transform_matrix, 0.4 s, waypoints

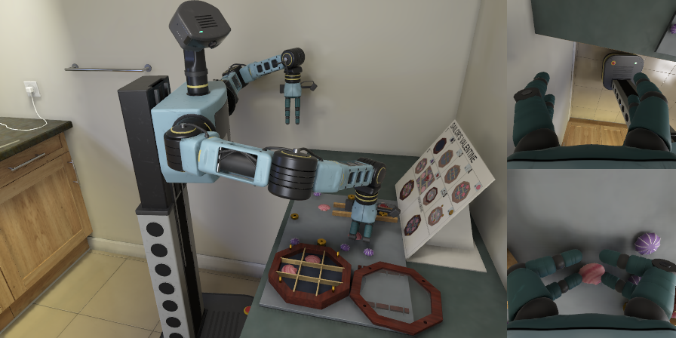R 526 -132 4, 0 0 -100, -30 -95 0, 18, tips 19 -18 107, 19 17 107, -19 21 109, -19 -21 109. L 322 360 221, 0 0 -100, 0 -100 0, 112, tips 19 66 131, 19 -66 131, -19 -66 131, -19 66 131. Base. Camera 330 -999 662, -11 89 -44, 99 11 -4
right matrix: 0.953 -0.303 -0.005 0.526 -0.303 -0.953 0.002 -0.132 -0.005 0.000 -1.000 0.004; gripper: 0.018; thumb: 0.019 -0.018 0.107; index: 0.019 0.017 0.107; middle: -0.019 0.021 0.109; ring: -0.019 -0.021 0.109
left matrix: 1.000 0.000 -0.001 0.322 0.000 -1.000 0.001 0.360 -0.001 -0.001 -1.000 0.221; gripper: 0.112; thumb: 0.019 0.066 0.131; index: 0.019 -0.066 0.131; middle: -0.019 -0.066 0.131; ring: -0.019 0.066 0.131
base: 0.000 0.000 0.000

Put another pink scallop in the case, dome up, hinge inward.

right matrix: 0.928 -0.371 0.019 0.515 -0.371 -0.929 -0.013 -0.155 0.022 0.005 -1.000 0.039; index: 0.019 0.016 0.106; middle: -0.019 0.016 0.107; ring: -0.019 -0.016 0.107
left matrix: 1.000 0.000 0.000 0.322 0.000 -1.000 0.002 0.360 0.000 -0.002 -1.000 0.221; index: 0.019 -0.066 0.132
